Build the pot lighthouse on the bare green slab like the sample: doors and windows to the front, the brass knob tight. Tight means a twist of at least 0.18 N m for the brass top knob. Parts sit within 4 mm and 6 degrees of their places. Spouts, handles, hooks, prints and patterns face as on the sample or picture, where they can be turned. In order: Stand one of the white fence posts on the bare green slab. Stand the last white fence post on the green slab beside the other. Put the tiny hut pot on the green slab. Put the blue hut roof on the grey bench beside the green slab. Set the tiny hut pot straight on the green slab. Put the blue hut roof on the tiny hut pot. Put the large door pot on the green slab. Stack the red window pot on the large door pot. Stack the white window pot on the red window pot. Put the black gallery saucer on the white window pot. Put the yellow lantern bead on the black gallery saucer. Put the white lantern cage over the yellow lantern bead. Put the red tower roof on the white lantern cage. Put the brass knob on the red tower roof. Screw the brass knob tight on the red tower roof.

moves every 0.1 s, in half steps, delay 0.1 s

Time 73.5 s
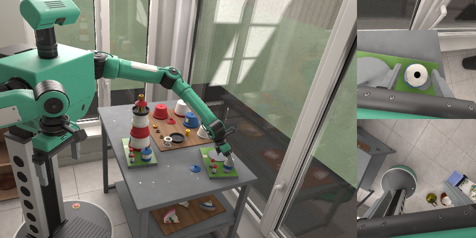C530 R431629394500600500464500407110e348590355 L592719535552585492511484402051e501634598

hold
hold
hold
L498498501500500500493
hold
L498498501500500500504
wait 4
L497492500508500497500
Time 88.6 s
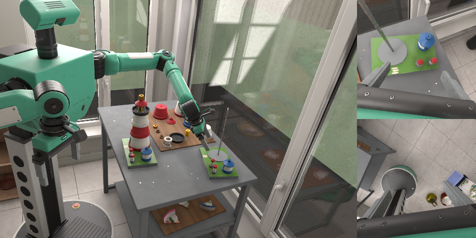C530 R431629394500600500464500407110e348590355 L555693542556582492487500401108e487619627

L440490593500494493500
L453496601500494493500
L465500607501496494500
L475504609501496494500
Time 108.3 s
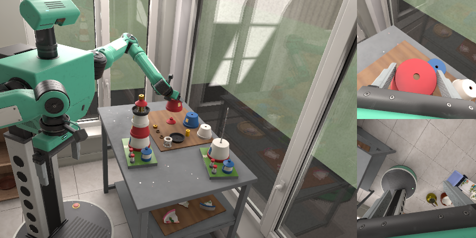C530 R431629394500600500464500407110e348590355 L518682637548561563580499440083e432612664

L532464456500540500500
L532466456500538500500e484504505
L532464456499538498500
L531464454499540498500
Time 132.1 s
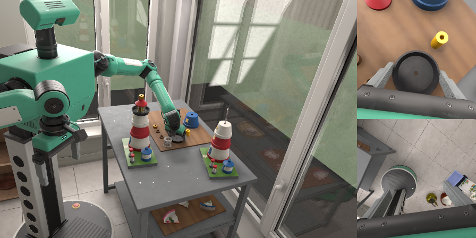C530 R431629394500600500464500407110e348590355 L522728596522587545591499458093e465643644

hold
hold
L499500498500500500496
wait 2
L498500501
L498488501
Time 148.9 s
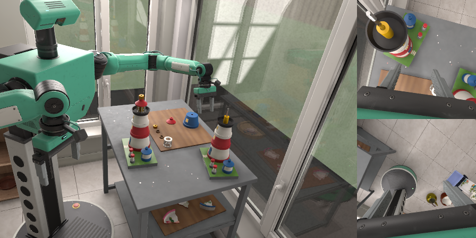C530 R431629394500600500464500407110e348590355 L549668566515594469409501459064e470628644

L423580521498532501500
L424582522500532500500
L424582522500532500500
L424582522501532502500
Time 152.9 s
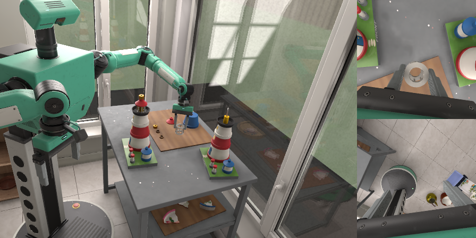C530 R431629394500600500464500407110e348590355 L526693571497594466400500509047e460626651

L570414483499488498500
L570414483500488500500
L570414483502490499500
L571414481502490499500
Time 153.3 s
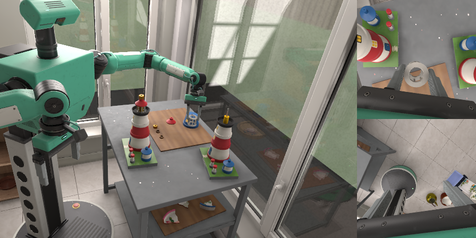C530 R431629394500600500464500407110e348590355 L541674568500594465400500500047e470628644

L570414483500490500500
L568414481500490500500e556486448
L568414481500488497500e558482441
L565416483500490497500e556482438
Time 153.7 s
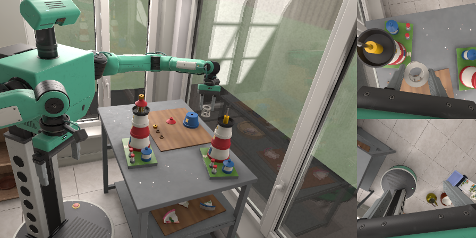C530 R431629394500600500464500407110e348591355 L557656564502594466400500493047e482626633

L561424484500490500500e553474437
L549440488500492500500
L534454492500494497500
L516474498
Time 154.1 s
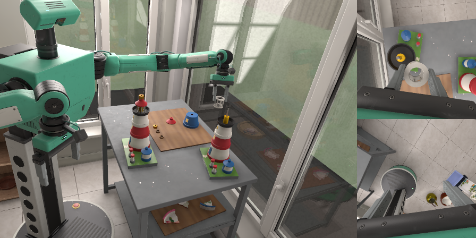C530 R431629394500600500464500407110e348591355 L569642560504594466401499486047e490622623

L503490500
L498498501500500500500
hold
hold
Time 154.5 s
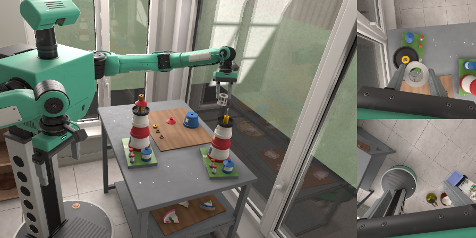C530 R431629394500600500464500407110e348591355 L570640560505594466401500486047e491621622

L517500492
L535502483
L540508480
L535516483
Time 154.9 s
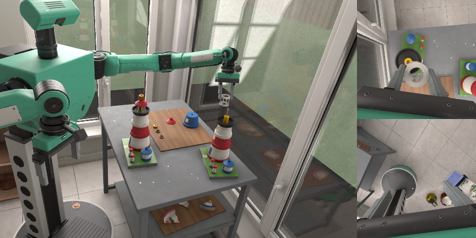C530 R431629394500600500464500407110e348591355 L576640558505594466401500486047e495621615

L518534491
L503550498
L497554502
L497548502
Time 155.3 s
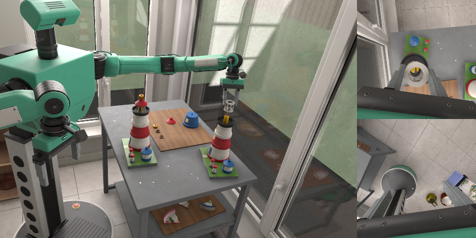C530 R431629394500600500464500407110e348591355 L579649556505594466401500486047e495624614

L498534501
L497524500
L497520500
L497524500
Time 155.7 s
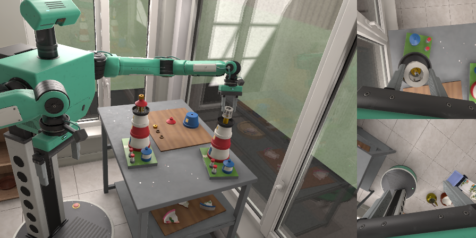C530 R431629394500600500464500407110e348591355 L579657556505594466401500486047e494627615

L497532500
L497536500
L498528501
L497518502
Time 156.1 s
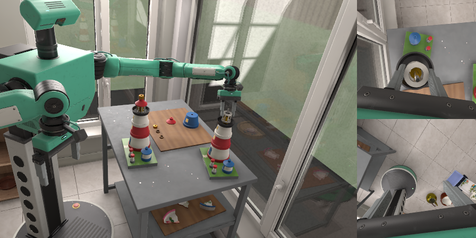C530 R431629394500600500464500407110e348591355 L579664556505594466401500486047e494630615

L498508501
hold
hold
hold
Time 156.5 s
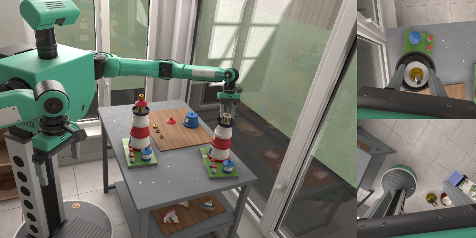C530 R431629394500600500464500407110e348591355 L579665556505594466401500486047e494630615

L498498501
hold
hold
hold
L498500501500500500514
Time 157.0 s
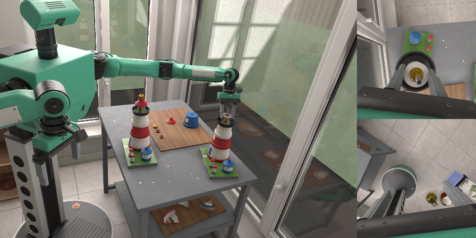C530 R431629394500600500464500407110e348591355 L580665556505594466401500486047e494630615

hold
L497498500
hold
hold
L497478502
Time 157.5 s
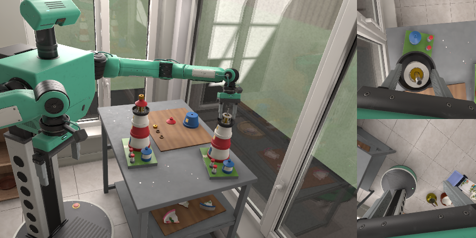C530 R431629394500600500464500407110e348591355 L580665556505594466401500486061e494630615

L497454502
L496428505
L493410508
L483408520500506500500
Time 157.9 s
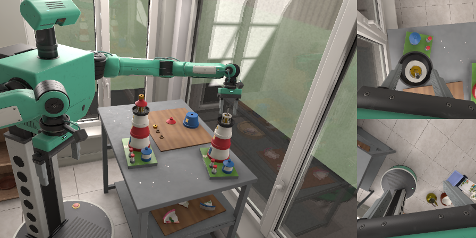C530 R431629394500600500464500407110e348591355 L579655557505594466401500486061e495625615

L469420538497514500500
L454442562496522501500
L442466579496528501476
L437498583496530501500
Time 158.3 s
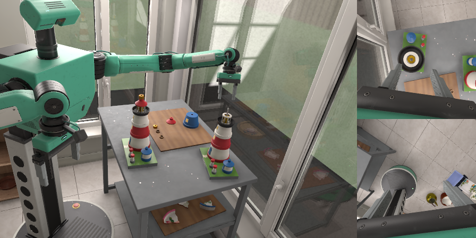C530 R431629394500600500464500407110e348591355 L572640567501593464400500497059e490621624

L438530577496528501500
L443554571496526501500
L446564568496524501500
L448568564496524501500
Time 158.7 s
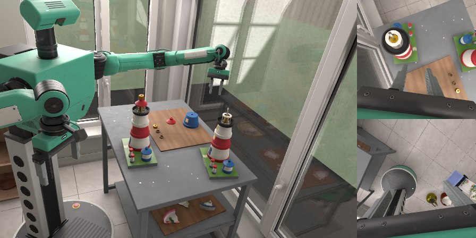C530 R431629394500600500464500407110e348591355 L560647583493592462402500518037e478624637

L448568564497524502500
L448568564497524502500
L448568567497524502500
L447568565497524502500
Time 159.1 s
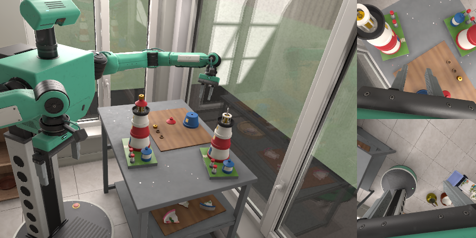C530 R431629394500600500464500407110e348591355 L549662597486591461406500535037e467625647

L448568564497522502500
L448568564498522501500
L449568566498524501500
L449568566497524502500
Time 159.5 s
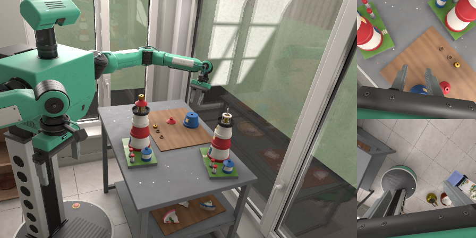C530 R431629394500600500464500407110e348591355 L539678611478590462414500551037e459624653

L449568566497524502500
L447568565497524502500
L447568565498524501500
L448568567498524501500
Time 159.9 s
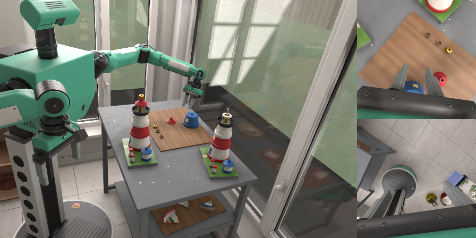C530 R431629394500600500464500407110e348590355 L528693625470589465424500565037e454622655

L449566566497522502500
L451564565498522504500
L455560559500522503500
L462550546498518501500
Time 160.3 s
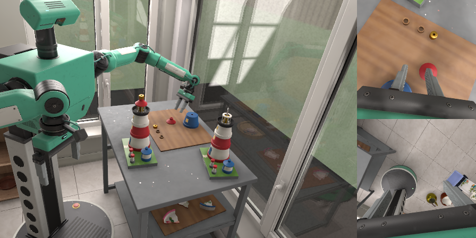C530 R431629395500600500464500407110e348590355 L518708639462587469436500577037e452623656

L471536534500512500500
L483518520500506500500
L493504508
L497498500
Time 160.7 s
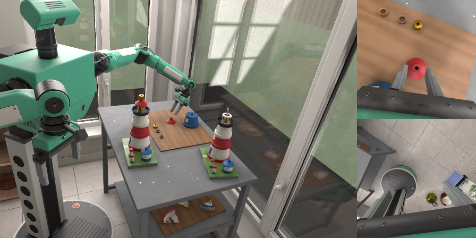C530 R431629395500600500464500407110e348590355 L513715646459587471442501582037e452624656

hold
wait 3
L498496497
hold
hold
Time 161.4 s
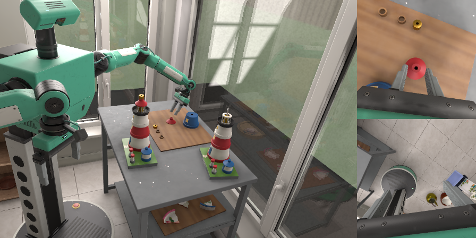C530 R431629395500600500464500407110e348590355 L513714645459587471442500582037e452624656

hold
L495512496501502502500
L491526494
L487534492
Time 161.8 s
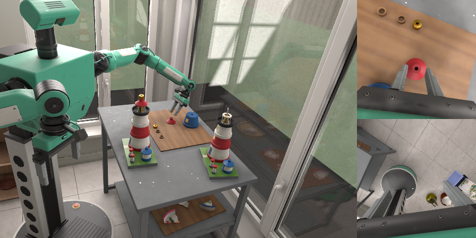C530 R431629394500600500464500407110e348590355 L512717645459587472443499582037e453625656

L488534494
L491528494
L492518496
L494508499
